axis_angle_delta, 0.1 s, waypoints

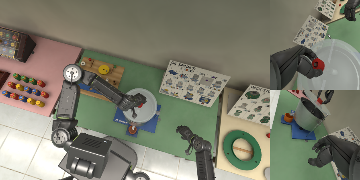R 424 -329 968, 0 0 -100, 49 87 0, 28, tips 13 19 104, 18 60 106, 3 60 105, -11 60 102, -23 62 92. L 443 -17 1057, 0 2 -100, -90 44 1, 32, tips 13 -15 104, 19 -59 105, 5 -60 105, -9 -36 47, -18 -35 43. Base. Camera 159 -106 2055, 33 15 -93, 50 -86 3

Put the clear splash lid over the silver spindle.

right position: 0.0 0.0 0.1; rotation: 0.41 -0.04 0.91 0.6; gripper: 2.9; thumb: 0.0 0.0 0.0; index: 0.0 0.0 0.0; middle: 0.0 0.0 0.0; ring: 0.0 0.0 0.0; little: -0.1 0.1 0.0
left position: 0.0 0.0 -4.8; gripper: 1.7; thumb: 0.2 -2.7 -0.8; index: -0.1 1.4 -0.4; middle: 0.0 1.4 -0.5; ring: 0.1 0.1 0.1; little: 0.1 0.1 0.1
base: 0.0 0.0 0.0
